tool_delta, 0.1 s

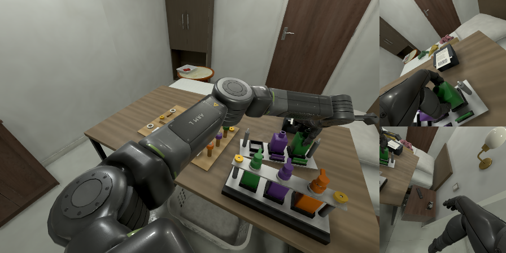R 483 208 -149, 0 100 0, 81 0 59, 96, tips 15 -12 123, 21 106 124, 4 106 125, -13 107 122, -28 104 102. L 437 441 462, 2 100 0, -28 1 -96, 42, tips 15 -20 124, 23 -77 125, 6 -77 125, -10 -42 56, -22 -42 51. Base. Head 54 37. Camera 1398, -2 62 78, 100 3 0

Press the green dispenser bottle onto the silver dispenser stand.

R500500500500500500500t500500500 L499500508500500500485t504463487i498521496m499519494r500500500l500500500 B500500500
